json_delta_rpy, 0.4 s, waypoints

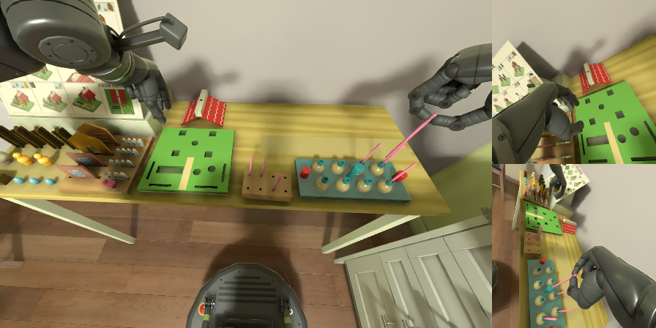R 390 -280 1039, 7 8 -99, 63 77 10, 0, tips 17 37 106, 19 53 108, 6 43 68, -10 41 61, -22 40 54. L 479 195 984, 0 0 -100, -98 -21 0, 32, tips 15 -23 124, 24 -70 125, 7 -70 125, -10 -40 66, -21 -39 59. Base. Camera 165 1 1236, 57 2 -82, 2 -100 -1

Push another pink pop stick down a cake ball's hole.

{"right": {"position": {"x": 1.7, "y": -22.3, "z": -80.6}, "rotation": {"roll": -0.3, "pitch": 0.0, "yaw": 0.0}, "thumb": {"thumb_x": 0.7, "thumb_y": 2.0, "thumb_z": -1.3}, "index": {"index_x": 0.5, "index_y": -2.3, "index_z": -1.4}, "middle": {"middle_x": -0.1, "middle_y": 0.0, "middle_z": 0.2}, "ring": {"ring_x": -0.1, "ring_y": -0.3, "ring_z": 0.1}, "little": {"little_x": 0.8, "little_y": 0.0, "little_z": 0.3}}, "left": {"position": {"x": 0.1, "y": -0.1, "z": -0.2}, "thumb": {"thumb_x": -0.1, "thumb_y": -0.1, "thumb_z": 0.0}, "index": {"index_x": 0.0, "index_y": -0.5, "index_z": 0.0}, "middle": {"middle_x": -0.1, "middle_y": -0.3, "middle_z": 0.0}, "ring": {"ring_x": -0.1, "ring_y": -0.7, "ring_z": -0.7}, "little": {"little_x": 0.0, "little_y": -0.2, "little_z": -0.1}}, "base": {"forward": 0.1, "left": 0.2, "turn_left": 0.0}}
